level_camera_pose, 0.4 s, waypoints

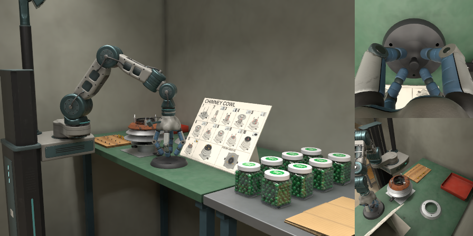R -40 382 1555, 0 100 0, 15 0 99, 44, tips 0 -32 157, 31 0 158, 0 31 157, -31 0 158. Base. Camera 437, 0 15 99, 100 1 0
R490596639500600500515500599044t500500500i500500500m500500500r500500500 B500500500

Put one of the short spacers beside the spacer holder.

R486570645500600500518500598059t500492500i509500500m500509500r491500500
